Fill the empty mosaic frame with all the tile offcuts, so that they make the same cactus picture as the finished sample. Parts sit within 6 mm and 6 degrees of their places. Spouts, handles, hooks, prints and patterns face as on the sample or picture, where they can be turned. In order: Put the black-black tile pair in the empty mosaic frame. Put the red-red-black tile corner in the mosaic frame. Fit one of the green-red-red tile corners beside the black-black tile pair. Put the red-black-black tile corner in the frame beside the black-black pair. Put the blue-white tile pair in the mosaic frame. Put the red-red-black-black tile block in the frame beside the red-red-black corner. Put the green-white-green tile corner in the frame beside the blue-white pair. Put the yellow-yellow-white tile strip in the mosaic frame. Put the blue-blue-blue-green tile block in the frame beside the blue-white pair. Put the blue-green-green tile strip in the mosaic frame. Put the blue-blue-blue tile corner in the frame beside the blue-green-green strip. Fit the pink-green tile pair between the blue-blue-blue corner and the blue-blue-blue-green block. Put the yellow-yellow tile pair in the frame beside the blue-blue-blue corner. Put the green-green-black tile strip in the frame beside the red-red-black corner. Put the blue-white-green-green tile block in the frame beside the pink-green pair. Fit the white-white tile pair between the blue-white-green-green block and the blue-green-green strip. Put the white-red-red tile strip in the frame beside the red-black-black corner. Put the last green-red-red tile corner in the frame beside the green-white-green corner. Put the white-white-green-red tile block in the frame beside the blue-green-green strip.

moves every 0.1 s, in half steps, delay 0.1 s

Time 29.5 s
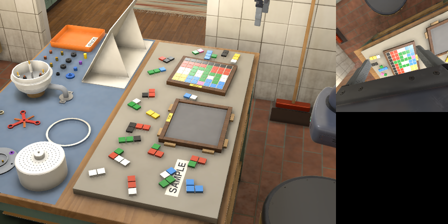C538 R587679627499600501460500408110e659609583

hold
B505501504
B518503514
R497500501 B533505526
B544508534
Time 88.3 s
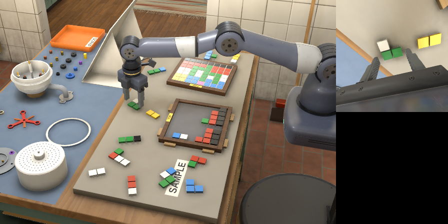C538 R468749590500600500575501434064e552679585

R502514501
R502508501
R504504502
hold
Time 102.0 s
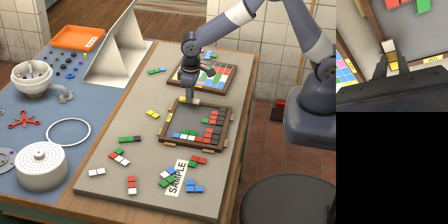C538 R520744587500600500473500404025e583629584

hold
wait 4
R504498502
hold
hold
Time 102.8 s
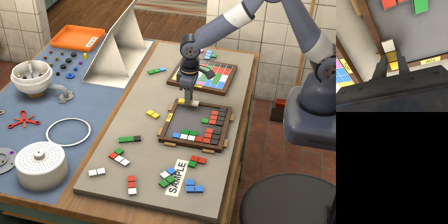C538 R520744587499600500473500404025e583630584

hold
R501502503
R501506503
R502510501
R502512501
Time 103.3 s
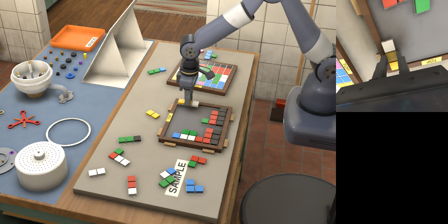C538 R519746587500600500473500404025e583630584

R502512501
R504508502
hold
hold
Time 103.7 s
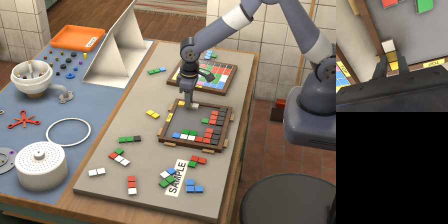C538 R520748587499600500473500404025e581631584

R502500501
hold
R502500501500500500510
R502500501500500500506
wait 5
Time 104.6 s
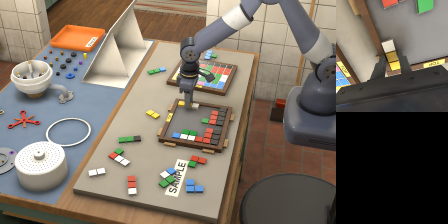C538 R520748587500600500473500404031e581631584

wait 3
R502486501
R503476503
R510476526
R515486555500500500540
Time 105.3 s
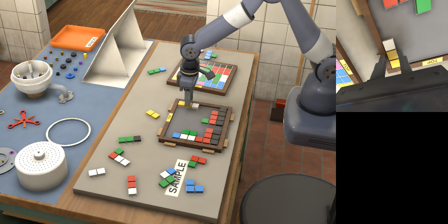C538 R520745589500600500473500404031e583629585

R523492580500500500540
R528496594500500500540
R531498603500500500540
R531500603500500500539
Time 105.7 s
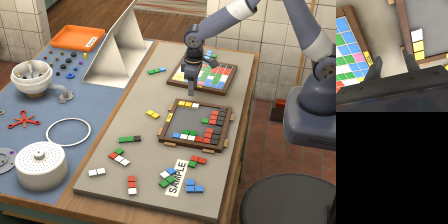C538 R525744606500600500473500404055e586628591

R532498606
R531498603
R530500605
R530500605
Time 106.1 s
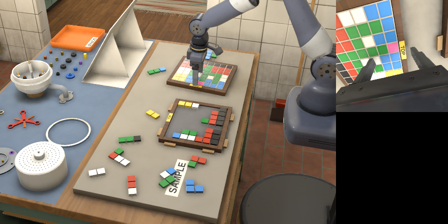C538 R532744632500600500473500404090e589629605

R530498605500502500500
R531498603
R530500605
R531500603
